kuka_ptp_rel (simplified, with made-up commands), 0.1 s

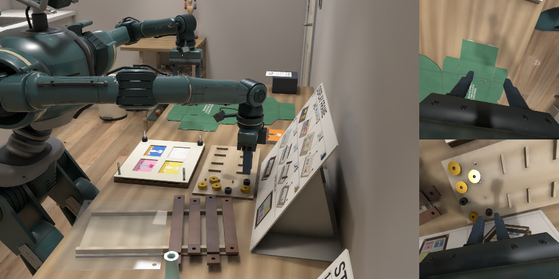R joints 95 2 -110 48 -73 79 -135, 586 -33 60, -1 0 -100, 3 100 0, 23. L joints 140 90 -127 122 -84 101 -57, 327 397 156, 0 0 -100, -100 0 0, 67. Torso joints 326. Base. Camera 660 -1060 588, -16 90 -40, 99 17 0

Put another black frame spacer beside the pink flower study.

; hold
